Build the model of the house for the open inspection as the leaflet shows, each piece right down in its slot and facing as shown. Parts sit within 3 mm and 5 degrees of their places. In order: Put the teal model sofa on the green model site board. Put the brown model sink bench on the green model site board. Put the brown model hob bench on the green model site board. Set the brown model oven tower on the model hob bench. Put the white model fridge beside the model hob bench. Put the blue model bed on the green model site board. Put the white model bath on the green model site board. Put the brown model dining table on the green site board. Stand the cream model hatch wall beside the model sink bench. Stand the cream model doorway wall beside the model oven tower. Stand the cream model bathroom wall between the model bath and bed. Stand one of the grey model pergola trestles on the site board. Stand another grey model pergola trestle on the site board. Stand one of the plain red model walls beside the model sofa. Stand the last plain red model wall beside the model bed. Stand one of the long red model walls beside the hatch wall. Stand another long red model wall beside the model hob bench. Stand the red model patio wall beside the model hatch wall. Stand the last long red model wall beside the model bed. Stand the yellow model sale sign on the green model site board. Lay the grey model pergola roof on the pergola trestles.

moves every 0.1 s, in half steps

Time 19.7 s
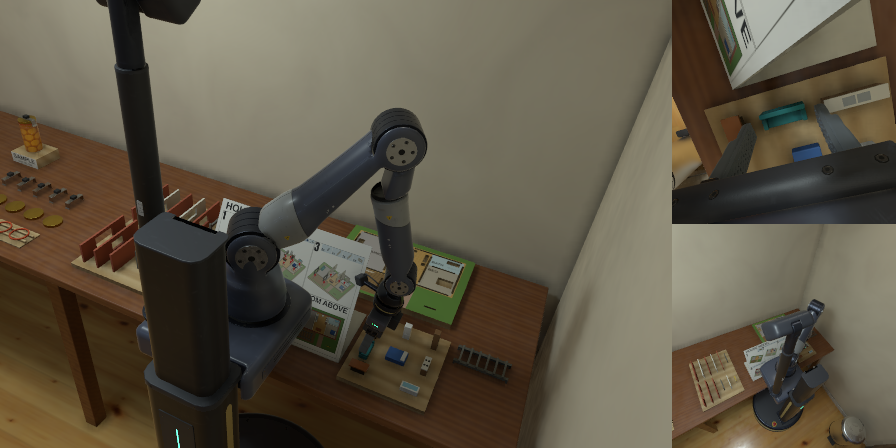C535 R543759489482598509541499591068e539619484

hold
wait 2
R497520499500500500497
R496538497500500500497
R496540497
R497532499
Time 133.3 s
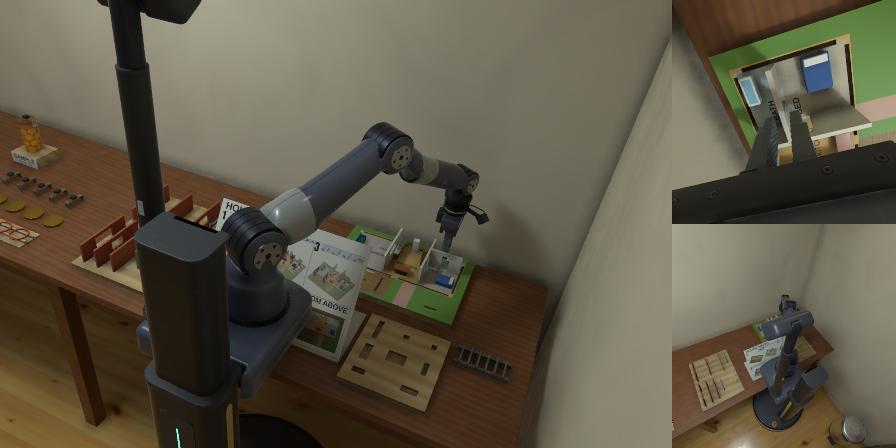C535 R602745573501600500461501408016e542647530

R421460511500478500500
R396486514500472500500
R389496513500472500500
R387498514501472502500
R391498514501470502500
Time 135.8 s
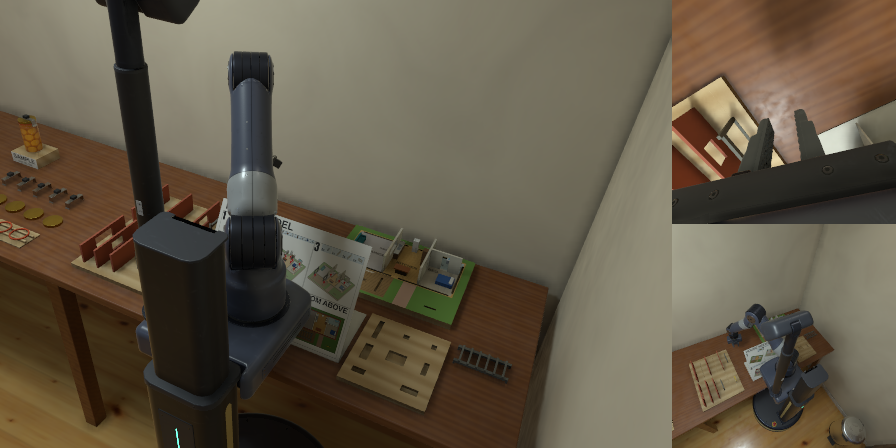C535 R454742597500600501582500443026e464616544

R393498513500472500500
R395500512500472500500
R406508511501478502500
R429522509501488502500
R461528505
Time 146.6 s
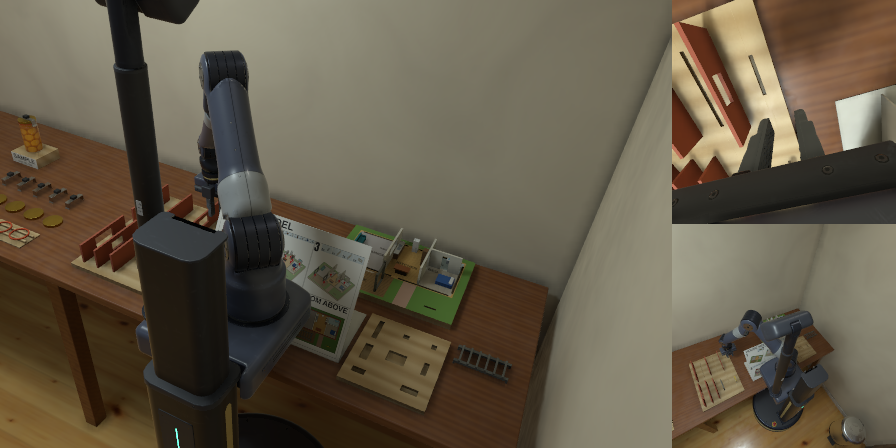C535 R430742587501600501591500459026e450615540

R403498453
R405498450
R405498450
R406498447
R408500446
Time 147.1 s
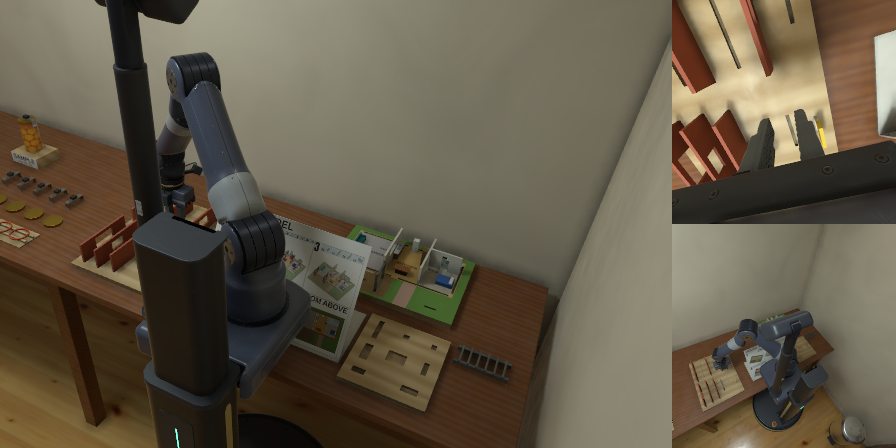C535 R404742574500600501591500459026e436616533

R410500445
R413504448
R431514457
R455526470
R478530486
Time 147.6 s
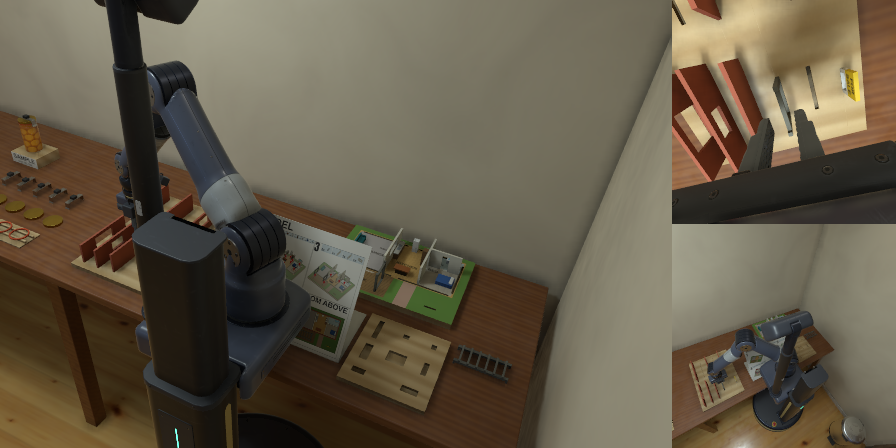C535 R385746563500600501591500459026e423620527

R496524495
R502514499
hold
hold
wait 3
R504498498
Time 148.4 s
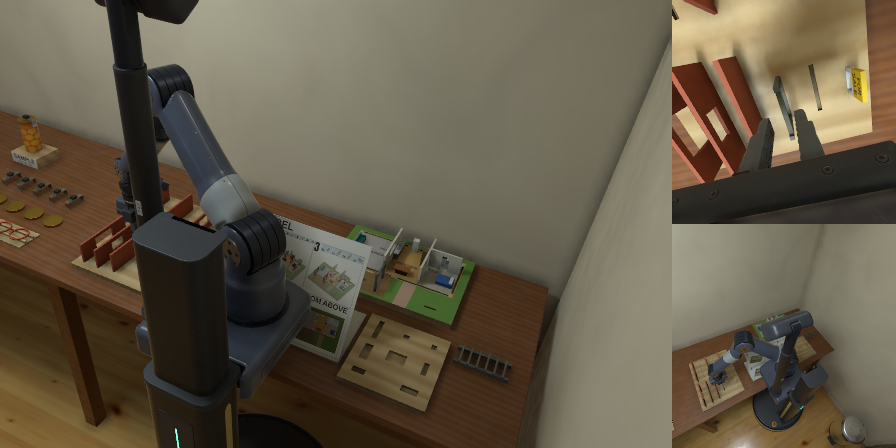C535 R385749563500600500591500459026e422622528

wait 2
R502500499
hold
R502502499
R502510499
R500522500500500500490
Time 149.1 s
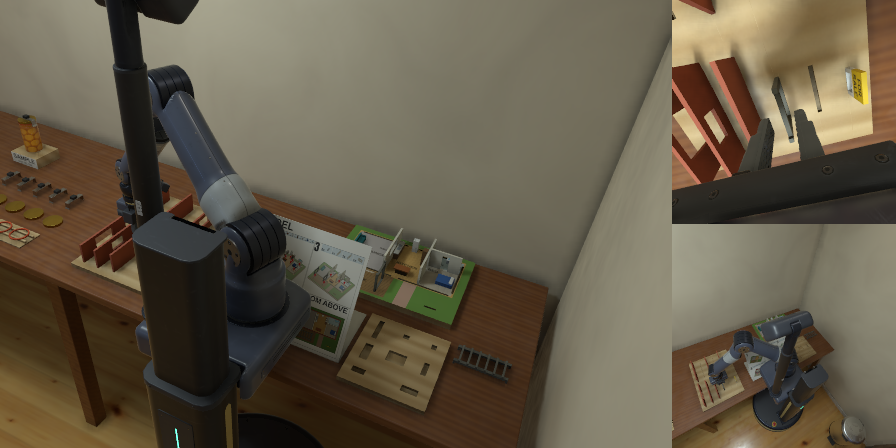C535 R385751563500600500591500459026e421622529

R500532500
R500536500
R502530499
R502518499
R502508499
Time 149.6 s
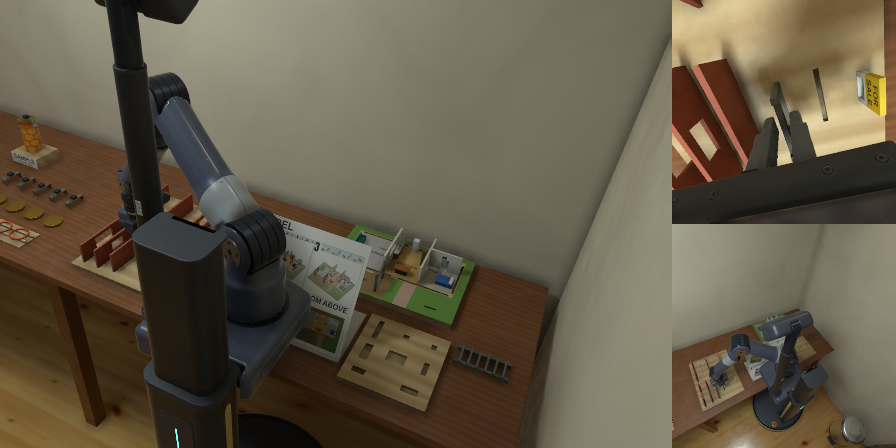C535 R385758563500600500591500459016e418628531

R501502497
hold
R502498499500500500484
R502498499
hold
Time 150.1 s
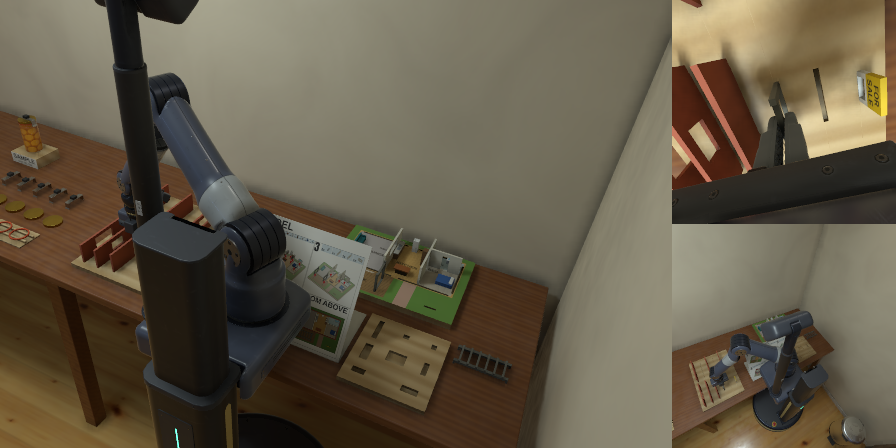C535 R385759563500600500591500459005e418628531

hold
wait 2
R502492499
R502480499
R503456501
R505428502
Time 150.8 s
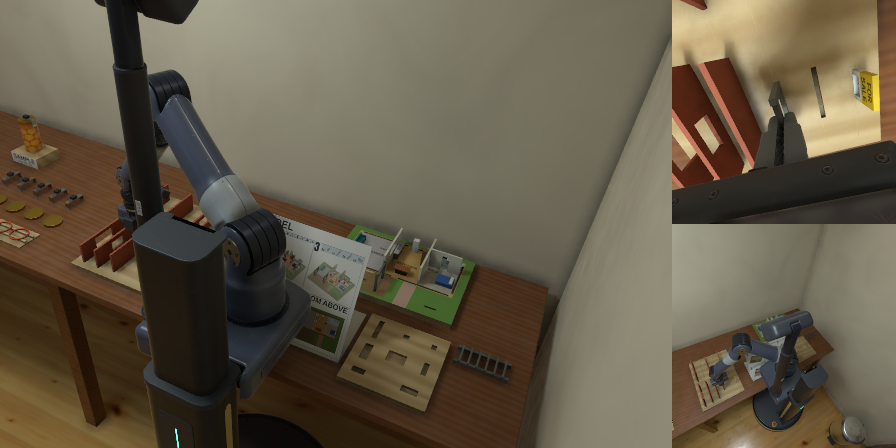C535 R385754563500600500591500459005e420625530

R523418511
R550424527
R576444544
R587470552
R595488557
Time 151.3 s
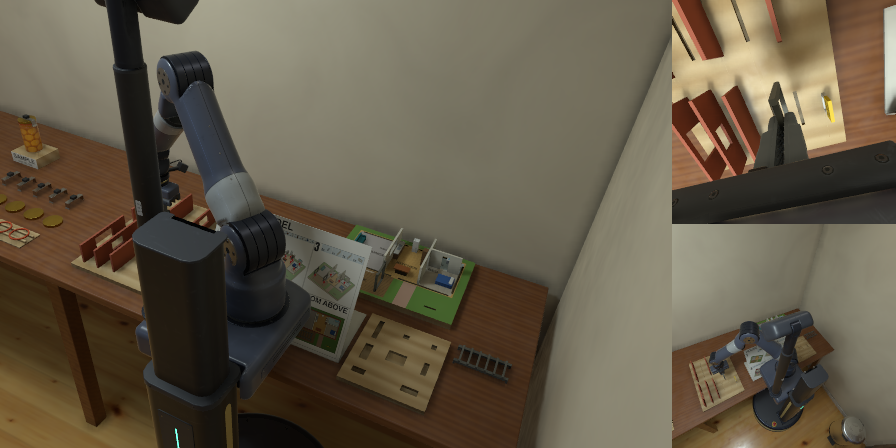C535 R400737571499600500591501459005e434614529

R596496554
R598498553
R597498551
R599498550
R602498547
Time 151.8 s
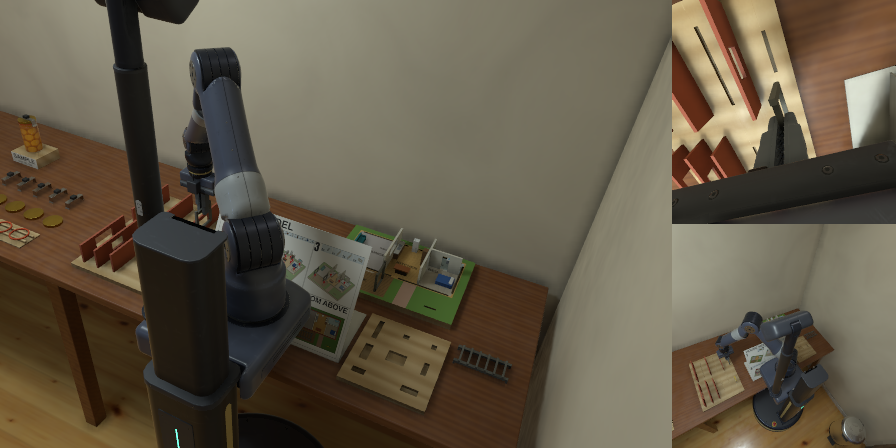C535 R426737586500600500591500459005e448613536

R603500540
R606500532
R608498522
R612498511
R610498499
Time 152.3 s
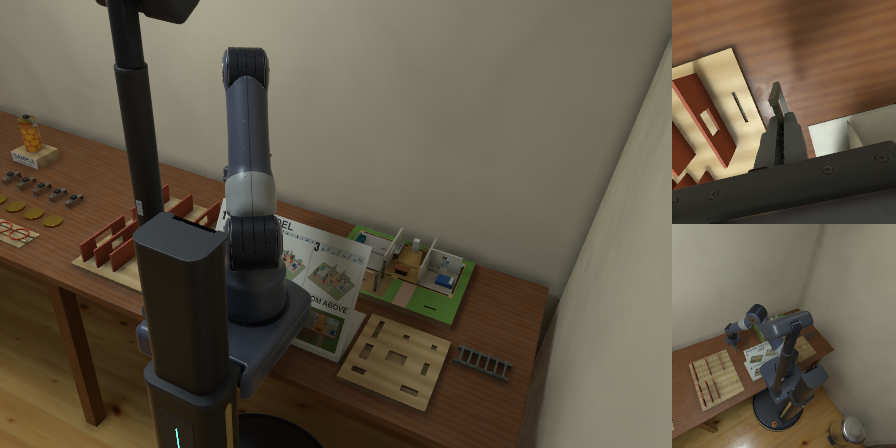C535 R455737594500600500591500459005e463612540

R610498485
R607498474
R605498466
R605498459
R601500452
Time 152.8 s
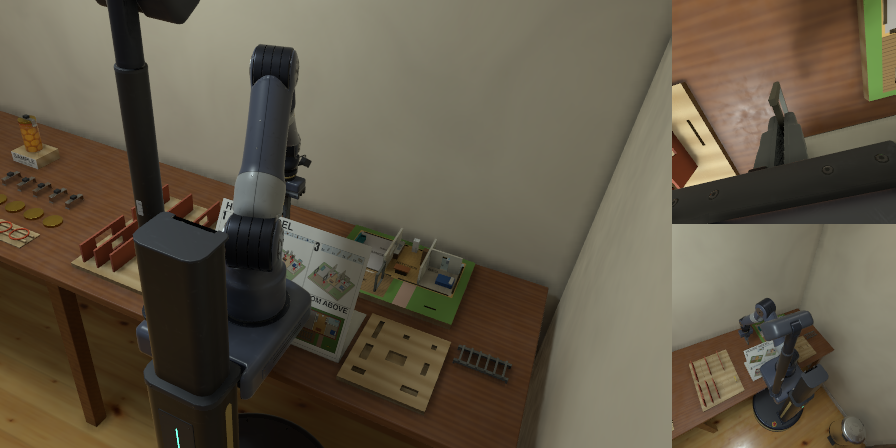C535 R485737586500600501591500459005e479609537

R600500450
R598498449
R597498447
R597500447
R597510448
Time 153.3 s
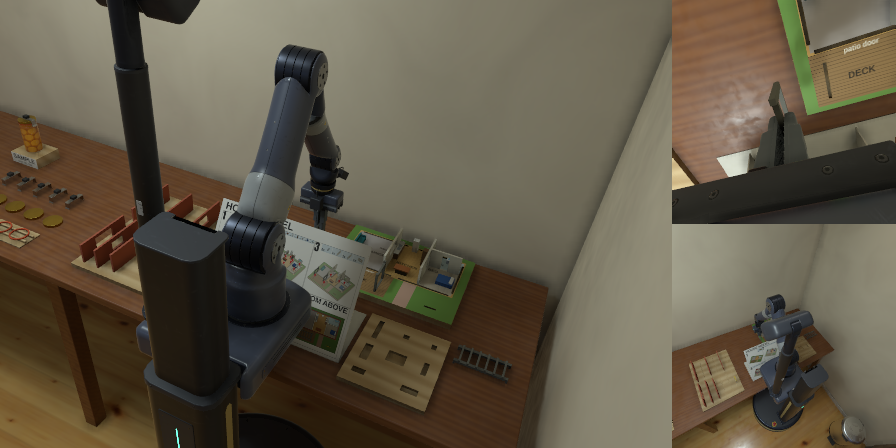C535 R511737573500600501591500459005e493607530

R592526452
R571544462
R537560480
R514558493
R504542498
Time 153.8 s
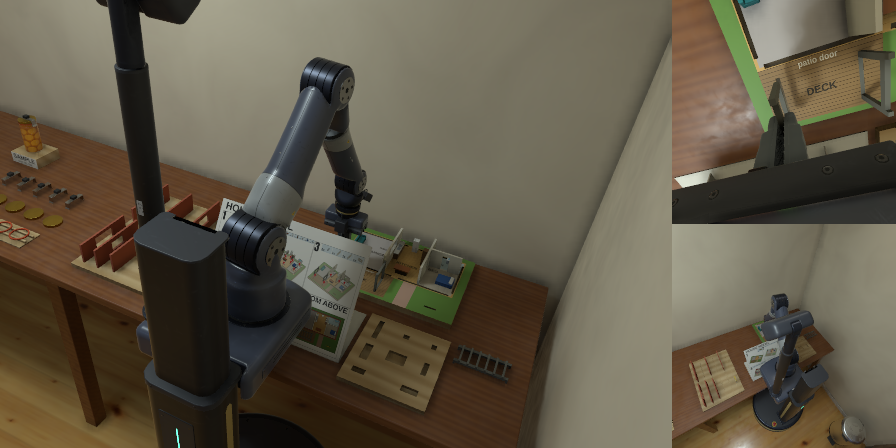C535 R527749564501600500591500459005e506614533

R499522498
R497508499
hold
hold
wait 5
R499506498501500502500
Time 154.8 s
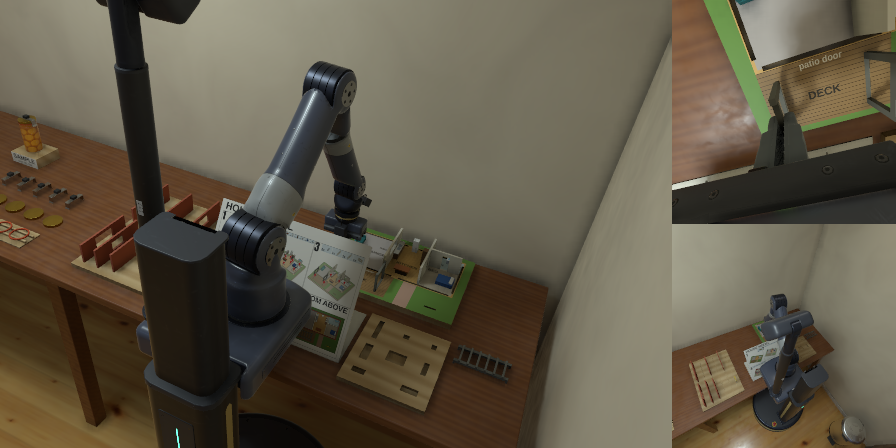C535 R526752565501600500591499459005e507616535

R499512498
R499512498
R499510498
R499510498
R499510498
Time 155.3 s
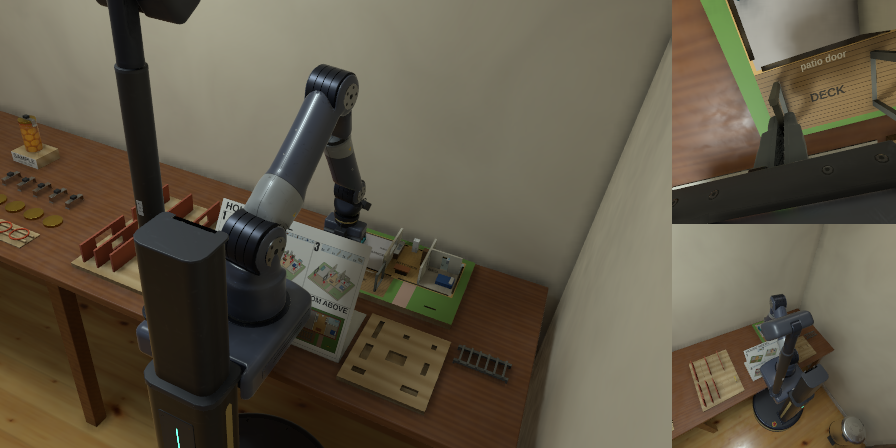C535 R526755564500600501591500459005e509619537

R502510499
R502510499
hold
R499502498
hold
hold
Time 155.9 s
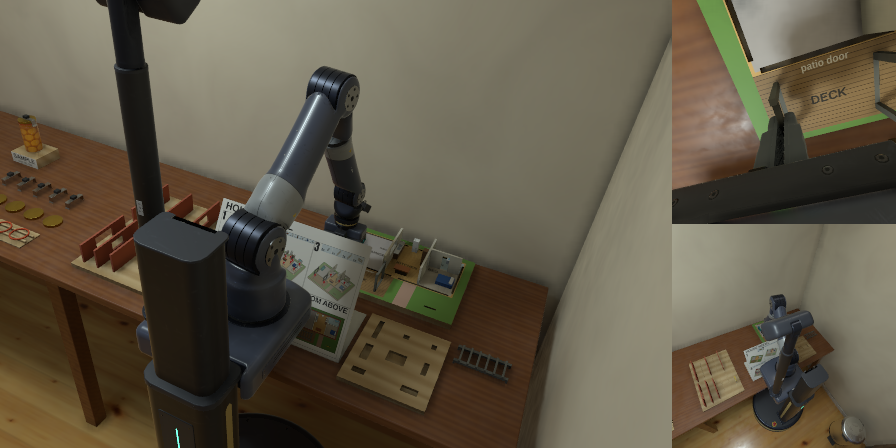C535 R526757564500600501591500459005e509620538

R499502498501500502511
hold
hold
hold
R499486498501500497500
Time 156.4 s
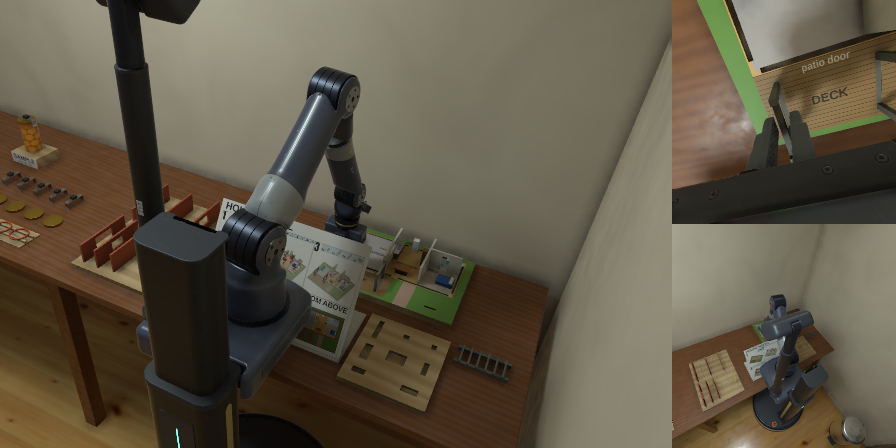C535 R526757564500600501591501459016e510620538

R499464498
R494440501
R483420506
R456428519500500500510
R425462533
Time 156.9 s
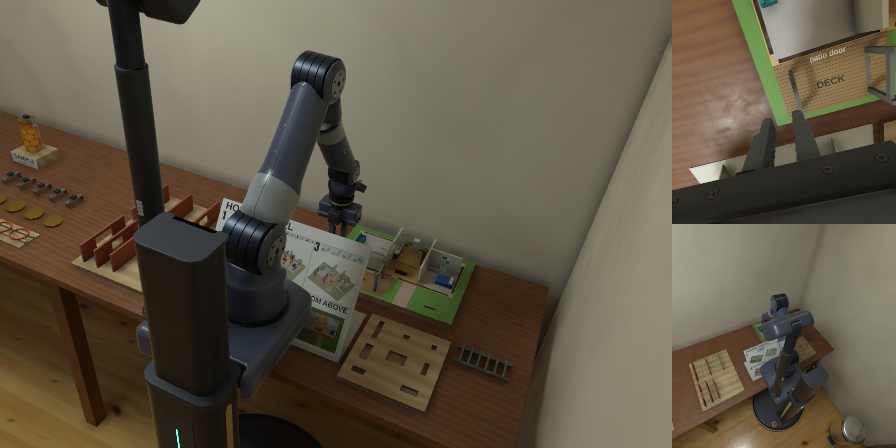C535 R520741568501600502591500459025e501609530

R405488543498500501500
R400498545
R399500543
R399500543
R401500543
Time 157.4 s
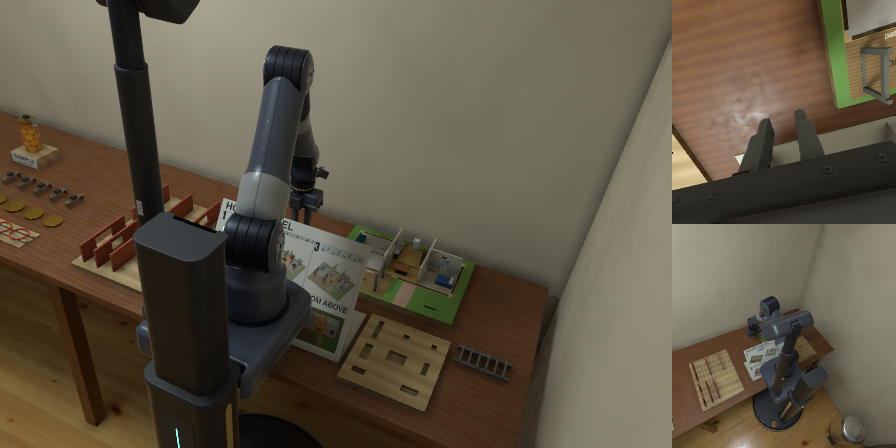C535 R492741580501600501591500459026e485609536

R398500542
R398500542
R397500540
R397500540
R396500538
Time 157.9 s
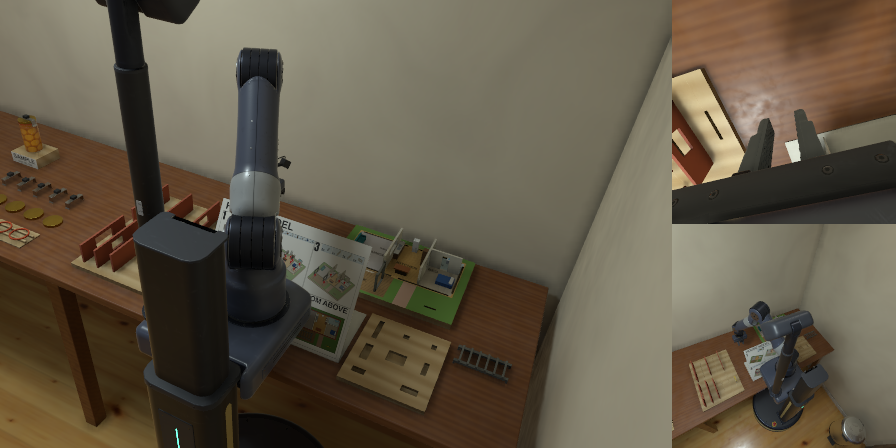C535 R464741592501600501591500459026e469613542

R396498538
R397498535
R397498535
R396500534
R396498532
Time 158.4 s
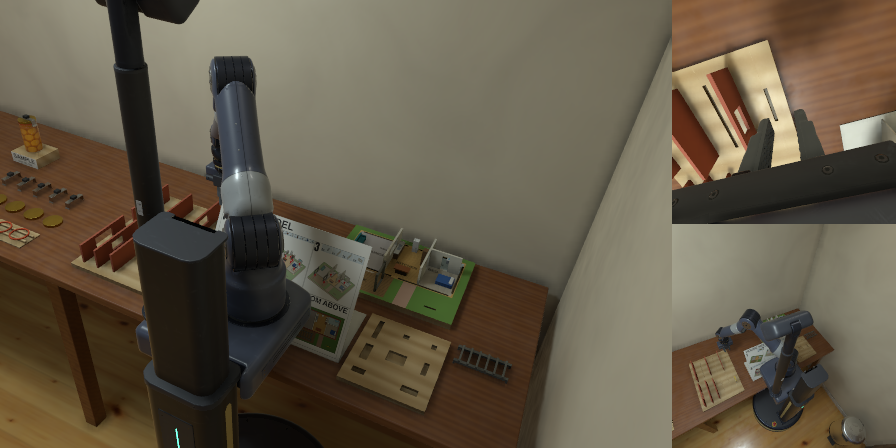C535 R435741602500600501591500459026e454620546

R396498532
R396498532
R395498530
R396498527
R393502526
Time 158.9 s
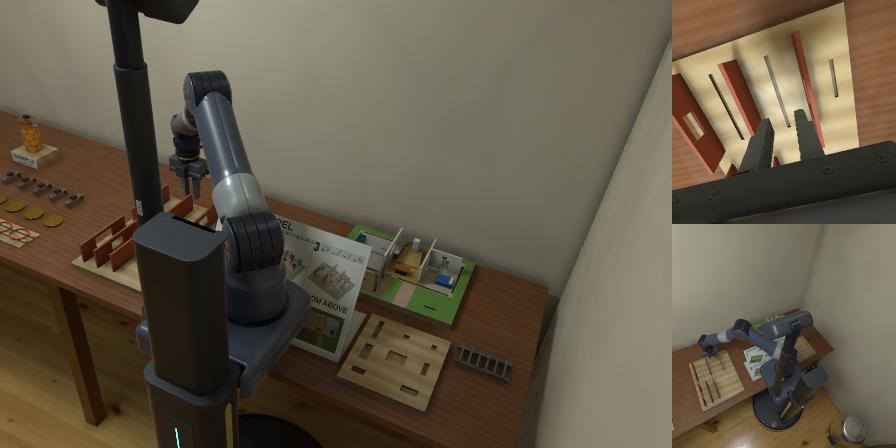C535 R407741611500600500591500459026e439631549

R408514521
R440532513
R468540506
R490534502
R500522500
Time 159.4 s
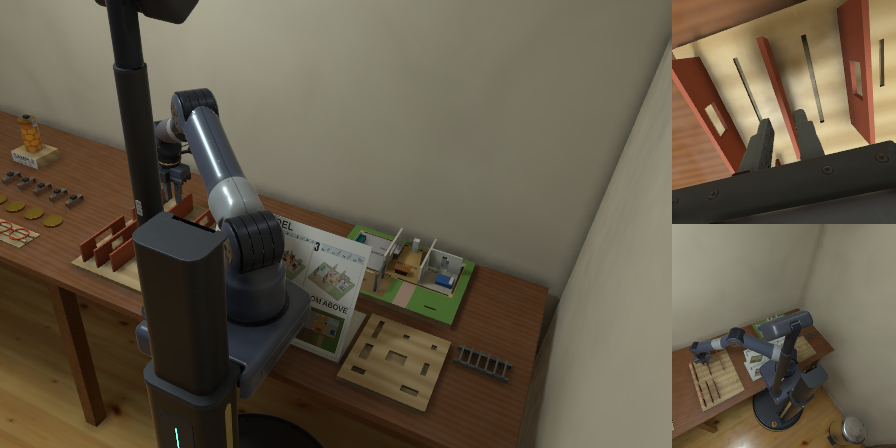C535 R395749614500600500591500459026e431643552

hold
hold
R501498497
hold
R501506497
R499518498
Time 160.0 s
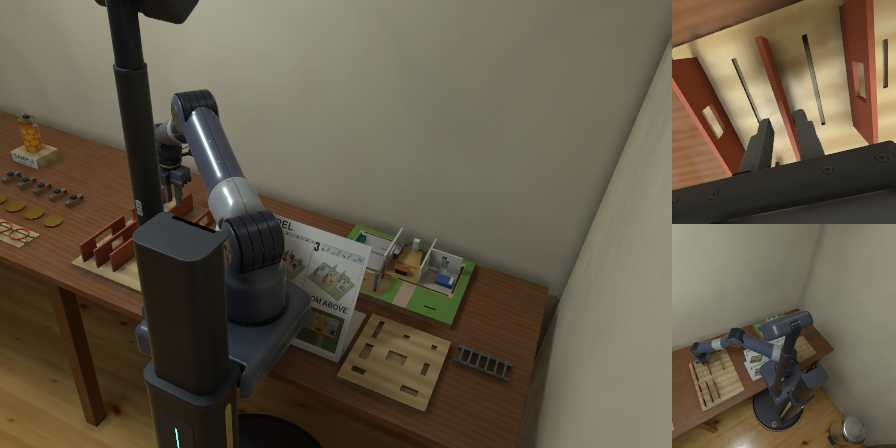C535 R395751614500600501591501459026e430644553

R499532498500500500490
R502540499
R502538499
R502528499
R501516497
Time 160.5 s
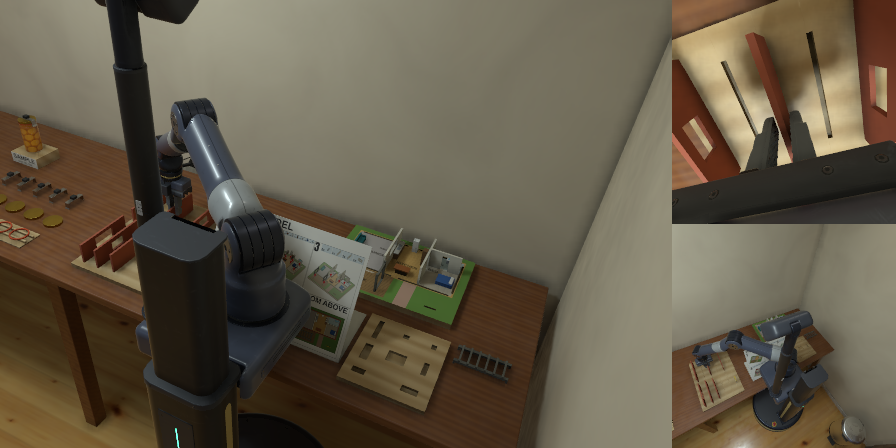C535 R395760614500600500591500459016e429651555

hold
hold
R501498497500500500484
hold
hold
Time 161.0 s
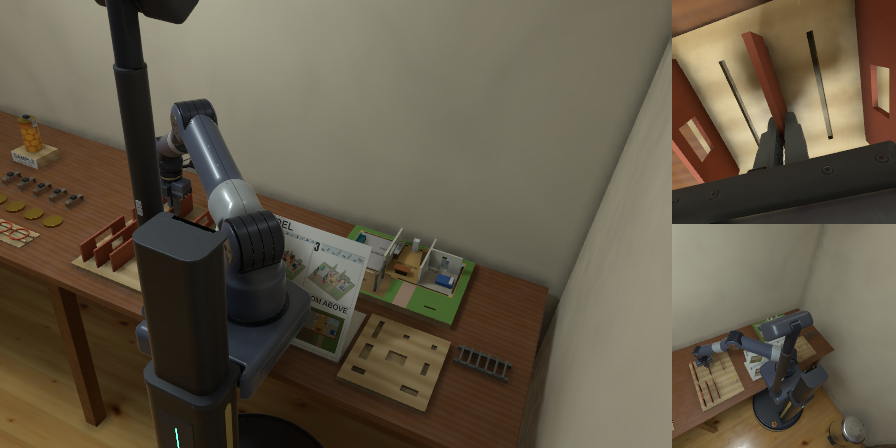C535 R395761614500600500591500459006e429651555

hold
R502496499
R502484499
R502468499
R504440498
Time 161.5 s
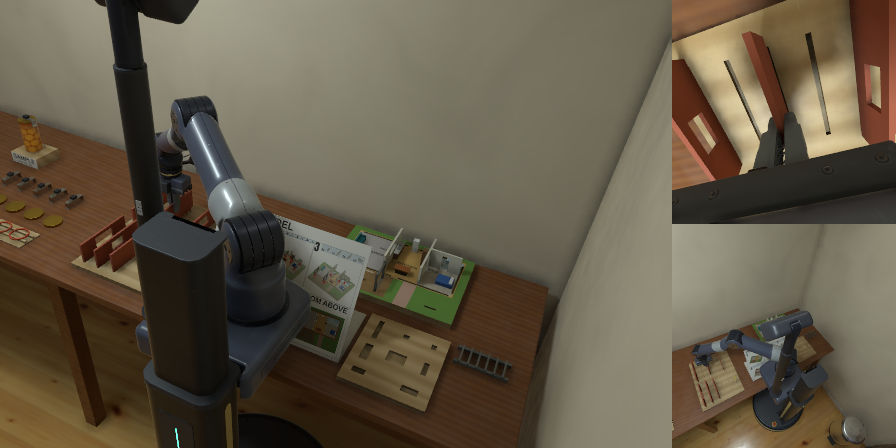C535 R395756614500600501591501459005e429649554

R511420495
R539418493
R573432490
R596456488
R604478486
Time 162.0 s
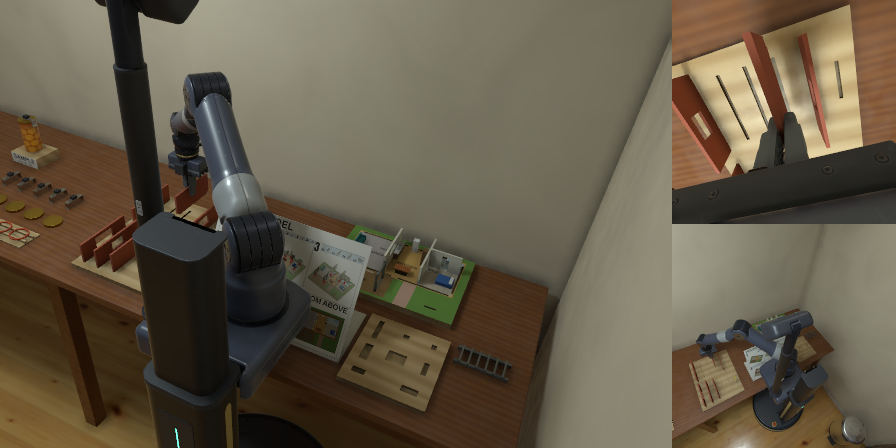C535 R411739612499600501591501459005e439632550

R608492484
R609496484
R610498485
R609498486
R610498485
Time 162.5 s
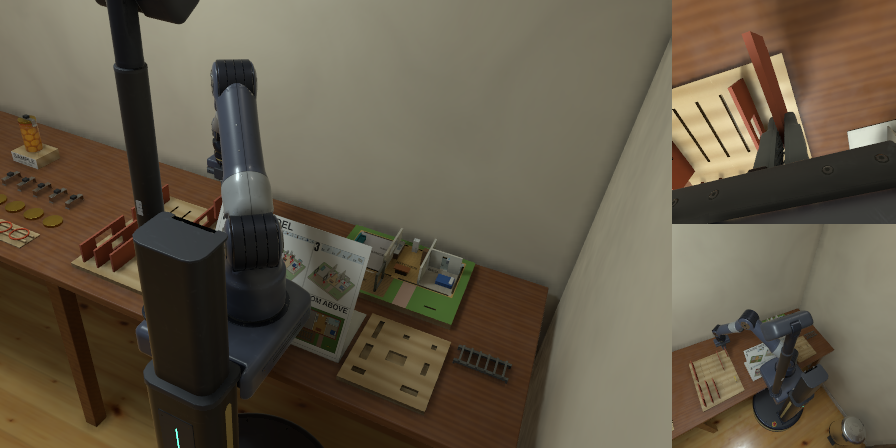C535 R441739608500600501591501459005e454622548

R610498485
R610500485
R611498483
R609498484
R610498485
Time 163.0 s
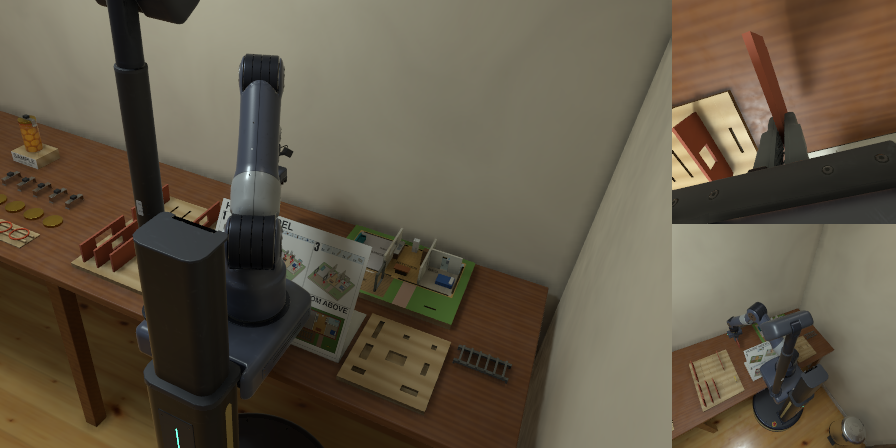C535 R471739604500600501591501459005e470618547

R610498485
R608498484
R609498486
R610498485
R610498485
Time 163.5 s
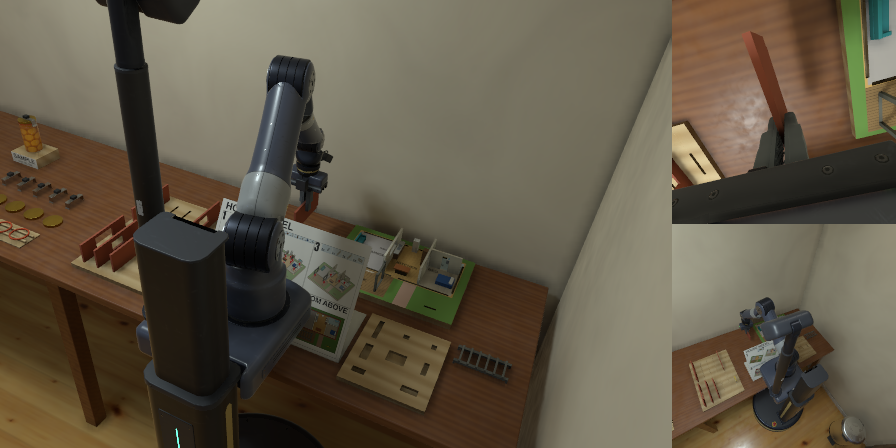C535 R500739600500600501591500459005e486617545

R610498485
R609498486
R608502484
R604518486
R592536488
